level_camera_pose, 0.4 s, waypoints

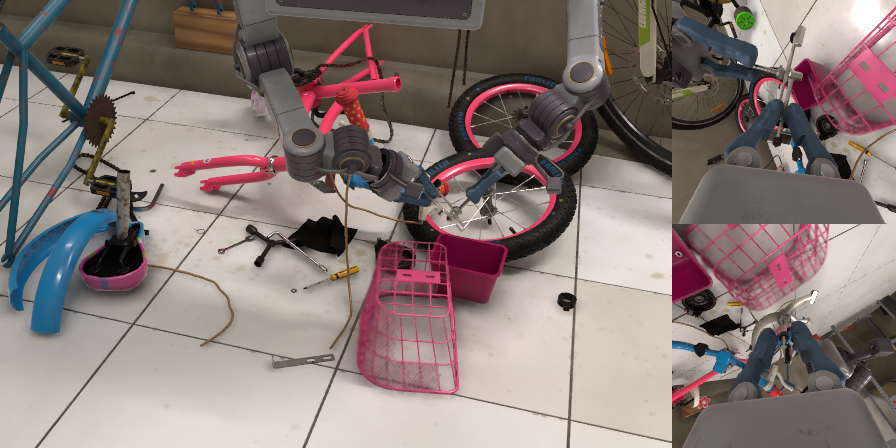R 245 656 1094, -64 75 -16, -16 -33 -93, 16. L 163 661 1092, 74 61 27, -60 79 -11, 3. Base. Camera 952, 1 55 83, 100 -2 0
R561664524436575484484467407016 L541665523574561527440579489003 B500500500

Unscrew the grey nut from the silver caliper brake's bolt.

R561664524436575484428434477016 L541665523575561527440579489000
